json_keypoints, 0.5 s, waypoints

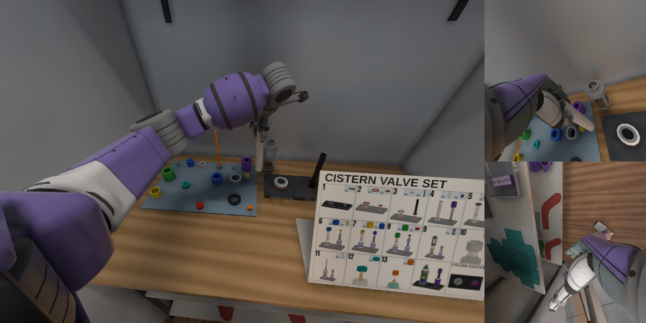R 140 -107 677, 11 99 -12, 17 -14 -97, 96, tips 15 -12 123, 21 106 124, 4 106 125, -13 107 122. L 616 292 1058, 0 0 -100, -62 -78 0, 20, tips 15 -31 124, 24 -65 125, 6 -65 126, -10 -43 56. Base. Head 35 37. Camera 153 50 1338, 65 45 -61, 57 -82 0
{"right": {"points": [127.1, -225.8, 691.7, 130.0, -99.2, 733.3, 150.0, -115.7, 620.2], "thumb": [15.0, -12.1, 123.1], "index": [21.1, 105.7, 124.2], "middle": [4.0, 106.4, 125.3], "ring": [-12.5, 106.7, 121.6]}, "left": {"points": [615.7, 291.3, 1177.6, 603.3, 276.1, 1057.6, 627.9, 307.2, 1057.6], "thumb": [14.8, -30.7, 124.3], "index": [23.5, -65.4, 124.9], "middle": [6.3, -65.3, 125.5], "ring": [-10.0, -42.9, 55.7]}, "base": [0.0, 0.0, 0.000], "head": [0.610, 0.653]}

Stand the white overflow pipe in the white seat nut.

{"right": {"points": [127.1, -225.5, 691.5, 130.1, -98.9, 733.1, 150.0, -115.4, 620.0], "thumb": [14.9, -12.0, 123.1], "index": [21.1, 105.6, 124.3], "middle": [3.9, 106.3, 125.3], "ring": [-12.6, 106.7, 121.6]}, "left": {"points": [647.3, 198.9, 1165.0, 638.8, 189.3, 1045.0, 655.9, 208.2, 1045.0], "thumb": [16.7, -50.4, 117.4], "index": [22.1, -56.8, 122.6], "middle": [6.0, -54.9, 121.5], "ring": [-9.9, -42.6, 55.9]}, "base": [0.1, -0.1, 0.000]}
